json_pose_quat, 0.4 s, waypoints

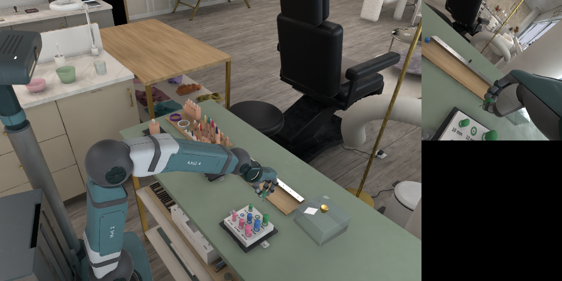R 564 115 104, 5 1 -100, 98 19 5, 7, tips 15 36 124, 24 57 125, 6 59 125. Camera 160 -538 870, 26 76 -59, 94 -33 -1
{"arm": {"position": [0.564, 0.115, 0.104], "rotation": [0.017, 0.635, 0.772, 0.021], "gripper": 0.007, "thumb": [0.015, 0.036, 0.124], "index": [0.024, 0.057, 0.125], "middle": [0.006, 0.059, 0.125]}}

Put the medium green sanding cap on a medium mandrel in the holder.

{"arm": {"position": [0.527, 0.079, 0.098], "rotation": [0.018, 0.655, 0.755, 0.018], "gripper": 0.000, "thumb": [0.015, 0.051, 0.119], "index": [0.022, 0.050, 0.123], "middle": [0.006, 0.051, 0.121]}}
